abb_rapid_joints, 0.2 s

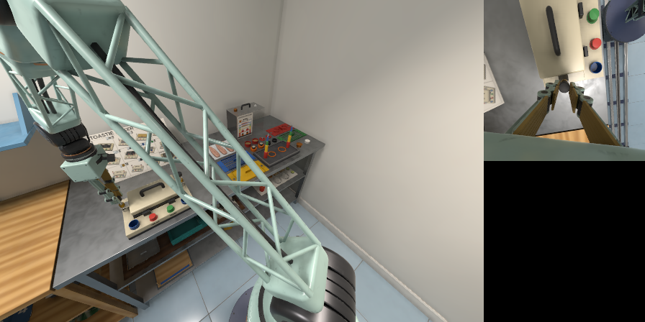R joints -27 40 97 1 43 136, 747 368 152, 0 1 -100, -94 33 0, 28. Torso joints 154. Base. Camera 49 161 743, 63 -44 -64, -57 -82 0
MoveAbsJ [-27.0,39.8,97.0,0.6,42.9,135.9], vmax, fine, tool0;
g_MoveTo 27.6;
Set_torso [154.1];
Set_base [0.0,0.0,0.0];

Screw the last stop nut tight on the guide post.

MoveAbsJ [-27.0,39.8,96.9,0.6,42.9,137.2], vmax, fine, tool0;
g_MoveTo 18.9;
Set_base [0.0,-0.1,0.0];
